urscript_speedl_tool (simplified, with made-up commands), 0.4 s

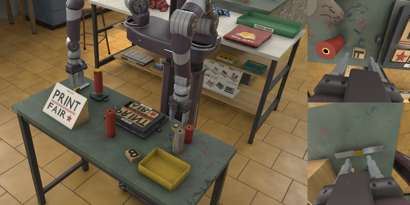R -366 873 1443, 1 100 1, 57 -1 82, 49. L 160 875 1147, 0 100 -1, -75 0 66, 60. Base. Camera 937, 3 56 83, 100 -5 0

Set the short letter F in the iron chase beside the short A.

right: speedl(in_tool([0.000, 0.000, 0.000, 0.00, 0.00, 0.00]), a=5)
right: rq_move(123)
left: speedl(in_tool([-0.002, 0.000, 0.045, 0.00, 0.00, 0.00]), a=5)
left: rq_move(93)
set_base([0.000, 0.000, 0.000])
